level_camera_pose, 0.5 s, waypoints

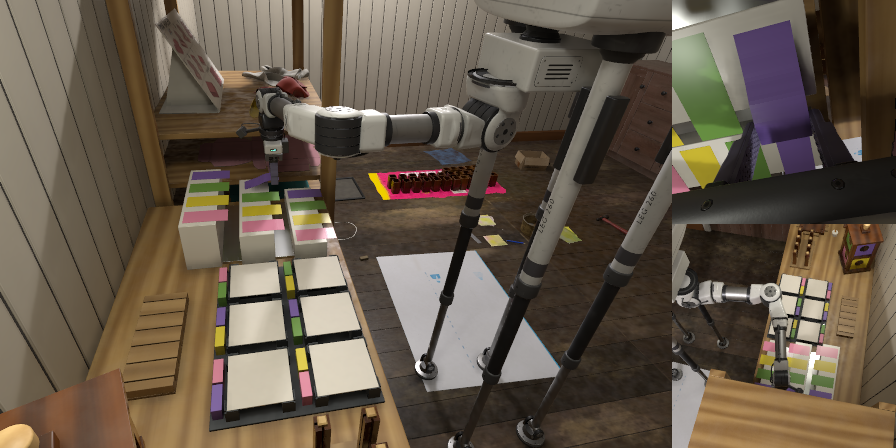R -164 542 1069, -1 100 0, -20 0 98, 50. Base. Camera 659, 2 55 83, 100 -4 0
R459636517499600500480500598050 B500500500

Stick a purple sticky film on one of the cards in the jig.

R462624495500600500480500598045
